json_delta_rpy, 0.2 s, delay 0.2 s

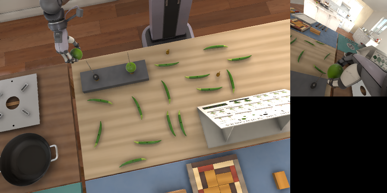R 411 -520 271, 11 28 -95, 93 -37 0, 37, tips 13 12 104, 20 61 105, 6 61 105, -8 36 47. Base. Camera 902 -316 1109, -31 3 -95, 19 98 -3

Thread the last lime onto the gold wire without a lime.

{"arm": {"position": {"x": 4.2, "y": 9.9, "z": -4.3}, "rotation": {"roll": -1.2, "pitch": 0.6, "yaw": 0.0}, "grip": 0.27}}
